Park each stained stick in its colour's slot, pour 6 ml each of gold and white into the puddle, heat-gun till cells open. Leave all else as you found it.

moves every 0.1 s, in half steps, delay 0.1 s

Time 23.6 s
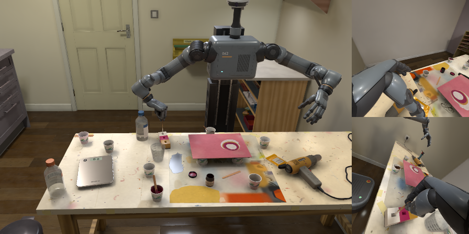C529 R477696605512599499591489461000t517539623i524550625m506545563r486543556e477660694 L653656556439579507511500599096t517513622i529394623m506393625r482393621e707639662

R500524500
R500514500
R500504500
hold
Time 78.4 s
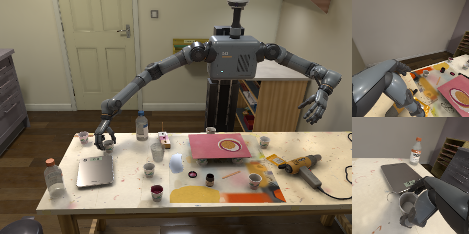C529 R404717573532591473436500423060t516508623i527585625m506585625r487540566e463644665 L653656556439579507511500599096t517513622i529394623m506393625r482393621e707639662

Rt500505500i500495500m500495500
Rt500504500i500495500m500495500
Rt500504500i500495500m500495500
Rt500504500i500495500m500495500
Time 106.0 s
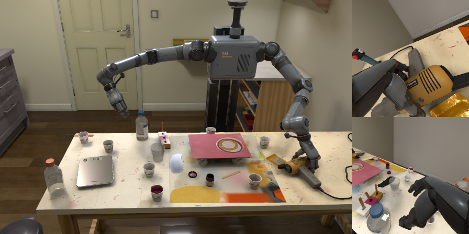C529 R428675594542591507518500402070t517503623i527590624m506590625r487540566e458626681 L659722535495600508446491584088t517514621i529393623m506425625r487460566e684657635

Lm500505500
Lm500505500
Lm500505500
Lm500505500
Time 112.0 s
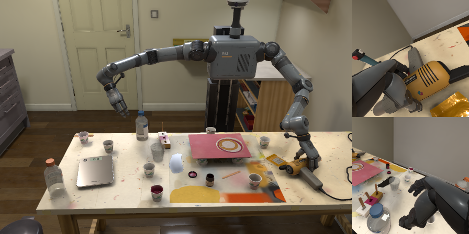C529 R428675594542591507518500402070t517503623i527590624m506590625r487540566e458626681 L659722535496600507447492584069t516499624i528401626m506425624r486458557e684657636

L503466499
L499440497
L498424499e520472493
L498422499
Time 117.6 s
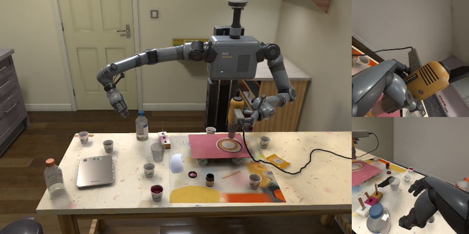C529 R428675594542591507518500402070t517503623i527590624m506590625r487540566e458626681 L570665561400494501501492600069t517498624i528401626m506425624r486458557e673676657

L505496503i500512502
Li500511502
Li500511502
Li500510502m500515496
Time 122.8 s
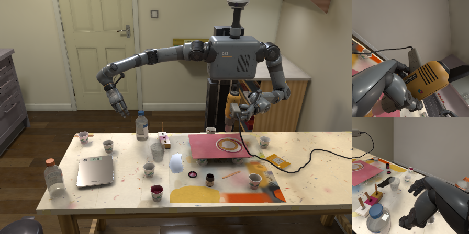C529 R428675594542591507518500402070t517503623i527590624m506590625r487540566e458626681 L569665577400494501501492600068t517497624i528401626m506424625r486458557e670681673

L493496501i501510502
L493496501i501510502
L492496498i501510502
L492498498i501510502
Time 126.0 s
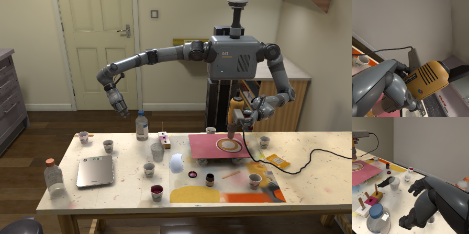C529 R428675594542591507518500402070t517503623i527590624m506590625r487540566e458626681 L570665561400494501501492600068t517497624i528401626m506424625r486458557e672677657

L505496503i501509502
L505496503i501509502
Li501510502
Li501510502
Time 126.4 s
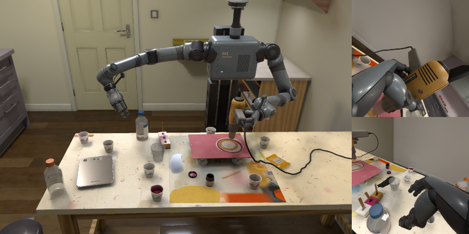C529 R428675594542591507518500402070t517503623i527590624m506590625r487540566e458626681 L571665561400494501501492600068t517497624i528400625m506424625r486458557e673676657

Li501510502
Li501510502
L497496501i502509502
L496496500i502509502
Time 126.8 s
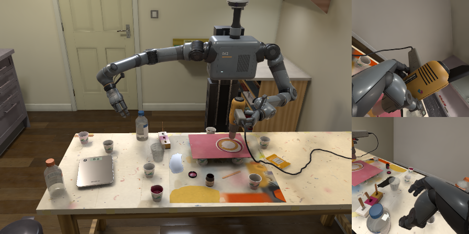C529 R428675594542591507518500402070t517503623i527590624m506590625r487540566e458626681 L571665561400494501501492600068t517497624i528401626m506424625r486458557e673676657

L495496502i502510502
L495496502i502510502
L492498502t501470498i502510502
L490498501i502509502
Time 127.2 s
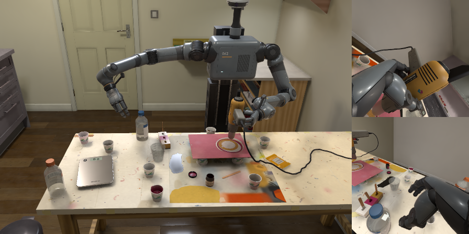C529 R428675594542591507518500402070t517503623i527590624m506590625r487540566e458626681 L570665560400494501501492600068t517497624i528401626m506424625r486458557e672677657

L487498502i502509502
L487496502i502509502
Li502510502
Li502510502
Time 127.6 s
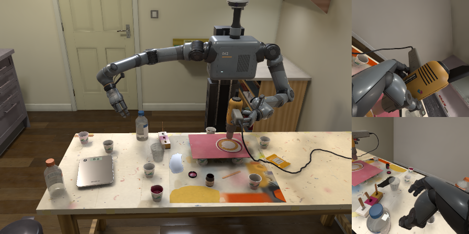C529 R428675594542591507518500402070t517503623i527590624m506590625r487540566e458626681 L567665561400494501501492600068t516497624i528400625m506423625r486458557e669678657

L501496503t503470498i502510502
Li502509502
Li502509502
Li502509502
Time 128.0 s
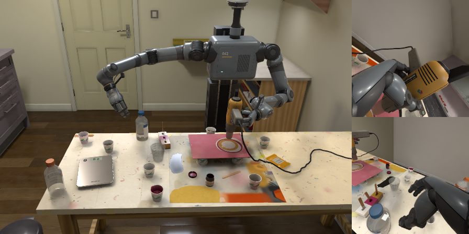C529 R428675594542591507518500402070t517503623i527590624m506590625r487540566e458626681 L568665561400494501501492600068t516497624i528401625m506423625r486458557e669679657

L499496502i502510502
L498496504i502510502
Li502510502
Li502509502
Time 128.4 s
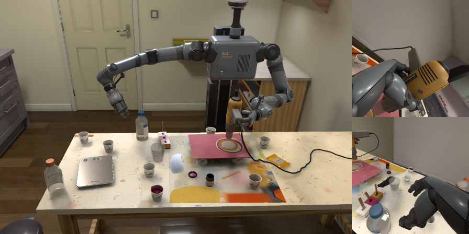C529 R428675594542591507518500402070t517503623i527590624m506590625r487540566e458626681 L567665561400494501501492600068t517497624i528401625m506423625r486458557e669679658

Li502509502
Li502509502
L496496503i502510502
L493496505i502510502
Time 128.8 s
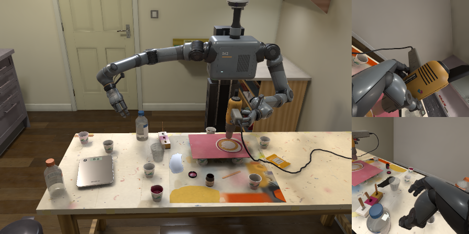C529 R428675594542591507518500402070t517503623i527590624m506590625r487540566e458626681 L567665561400494501501492600068t517497624i528400625m506423625r486458557e668679658

L487496507i502510502
L485496510i502509502
L484498512i502509502
L486498513i502509502e492504507
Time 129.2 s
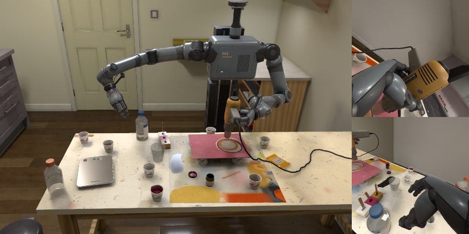C529 R428675594542591507518500402070t517503623i527590624m506590625r487540566e458626681 L565665562400494501501492600068t517497624i528401625m506423625r486458557e665681659

L488496514i502510502
L490496518i502510502
L492496519i502510502
L491494520i502509502
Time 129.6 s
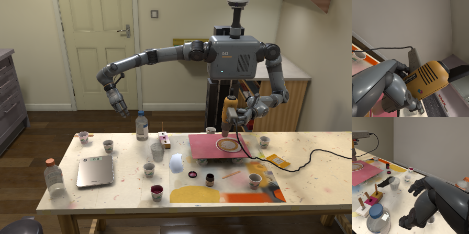C529 R428675594542591507518500402070t517503623i527590624m506590625r487540566e458626681 L562665565400494501501492600068t517497624i528401625m506423625r486458557e663682662

L493496521i502509502
L497498521i502509502
L502496522i502510502
L505496521i502510502
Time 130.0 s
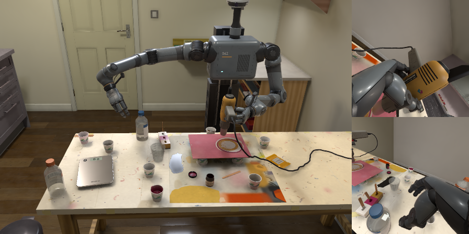C529 R428675594542591507518500402070t517503623i527590624m506590625r487540566e458626681 L561665569400494501501492600068t517497624i528400625m506423625r486458557e662683666

L505498521i502510502
L506496519i502509502
L508496515i502509502
L510496515i502509502
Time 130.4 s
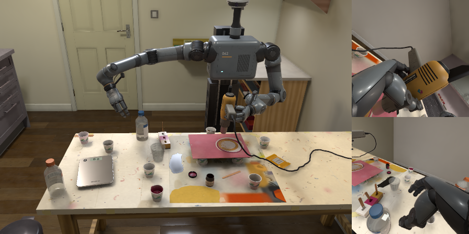C529 R428675594542591507518500402070t517503623i527590624m506590625r487540566e458626681 L563665573400494501501492600068t517497624i528401625m506423625r486458557e663683670

L510498515i502510502
L511498513i502510502
L513496509i502509502
L512496507i502509502
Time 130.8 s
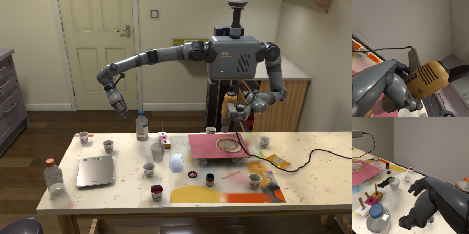C529 R428675594542591507518500402070t517503623i527590624m506590625r487540566e458626681 L565665576400494501501492600068t517497624i528401625m506423625r486458557e666682672

L512498507i502509502
L511496506i502510502
L509496505i502510502m499515496
L508496502i502509502m499515496
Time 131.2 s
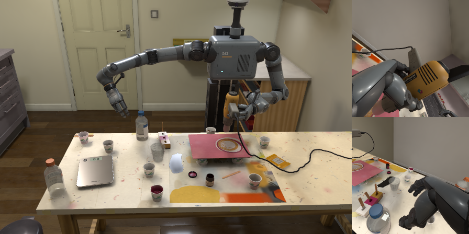C529 R428675594542591507518500402070t517503623i527590624m506590625r487540566e458626681 L567665577400494501501492600068t517497624i528401625m506423625r486458557e668681673

L508498502i502509502m499515496
L506496501i502509502m499515496
Li502510502
L502496501i502510502
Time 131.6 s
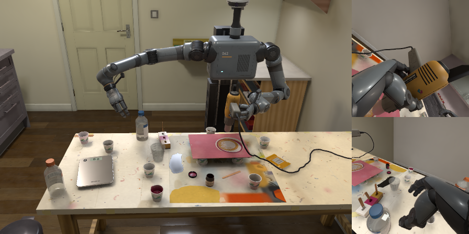C529 R428675594542591507518500402070t517503623i527590624m506590625r487540566e458626681 L569665577400494501501492600068t517496624i528400625m506423625r486458557e670681673

Li502509502
Li502509502
L499498502i502509502
L497498501i502510502m499516496
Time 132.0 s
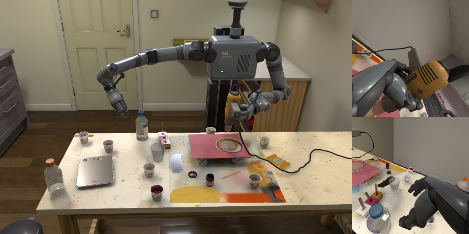C529 R428675594542591507518500402070t517503623i527590624m506590625r487540566e458626681 L569665577400494501501492600068t517496624i528400625m506423625r486458557e670681673

L495498502i502510503m499516496
L493496501i502509502
L491496500i502510502
L492496498i502510502
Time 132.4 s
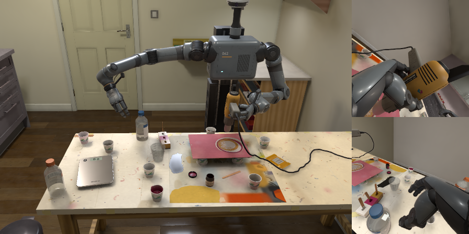C529 R428675594542591507518500402070t517503623i527590624m506590625r487540566e458626681 L568665577400494501501492600068t517496624i528400625m506423625r486458557e668681673

L490498497i502509502
L490498497i502509502
L489496496i502509502
L487496495i502510502
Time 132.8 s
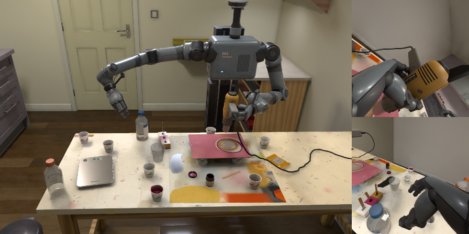C529 R428675594542591507518500402070t517503623i527590624m506590625r487540566e458626681 L566665576400494501501492600068t517496624i528400625m506423625r486458557e666682672

L488498493i502510502
L490498490i502510502
L489496487i502509502
L492496486i502509502
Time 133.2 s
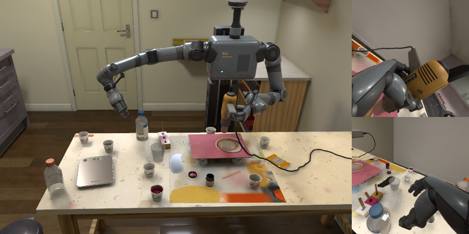C529 R428675594542591507518500402070t517503623i527590624m506590625r487540566e458626681 L563665574400494501501492600068t517496624i528401625m506423625r486458557e663683670

L492496485i502509502
L495496484i502510502
L496498482i502510502
L499498481i502509502
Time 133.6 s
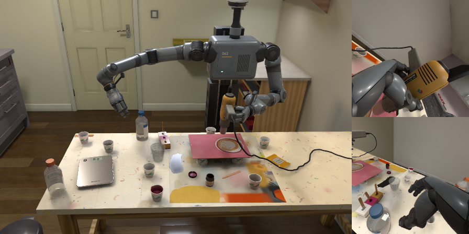C529 R428675594542591507518500402070t517503623i527590624m506590625r487540566e458626681 L561665570400494501501492600068t517496624i528401625m506423625r486458557e662683666

L502496480i502509502
L505496482i502509502
L507496483i502510502
L509498484i502510502
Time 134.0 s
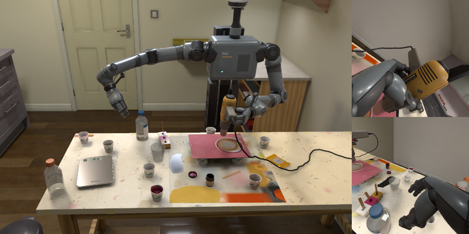C529 R428675594542591507518500402070t517503623i527590624m506590625r487540566e458626681 L562665566400494501501492600068t517496624i528400625m506423625r486458557e663682662

L512496486i502509502
L514494487i502509502
L513496489i502509502
L514498492i502509502m499516495
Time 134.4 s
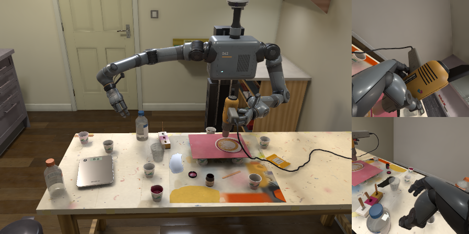C529 R428675594542591507518500402070t517503623i527590624m506590625r487540566e458626681 L564665563400494501501492600068t517496624i528400625m506423625r486458557e666680659

L513498493i502510502m499516495
L515498494i502510502
L511496497i502509502
Li502509502
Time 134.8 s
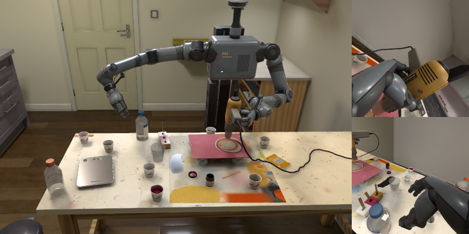C529 R428675594542591507518500402070t517503623i527590624m506590625r487540566e458626681 L567665561400494501501492600068t517496624i528401625m506423625r486458557e669678657

Li502509502
Li502509502
Li502509502
L502496501i502509502
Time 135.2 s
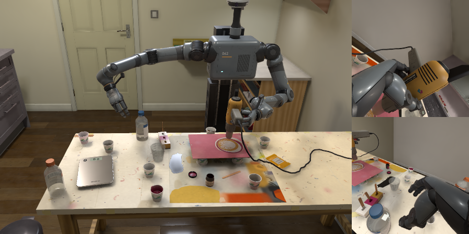C529 R428675594542591507518500402070t517503623i527590624m506590625r487540566e458626681 L567665561400494501501492600068t517496624i528400625m506423625r486458557e669678657

L514496499501500494500i502509502
L531496494503498486500i502510502
L550496491504496477500i502510502
L567496486506494469500i502509502
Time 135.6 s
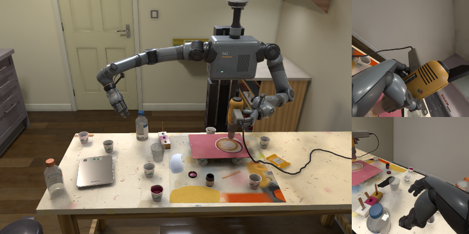C529 R428675594542591507518500402070t517503623i527590624m506590625r487540566e458626681 L572665560400501500500489599068t517496624i528401625m506423625r486458557e672677658

L575496484506492464500i502509502
L576494482507492463500i502509502
L573492483508492464500i502509502
L573490483508492464500i502509502e551456478
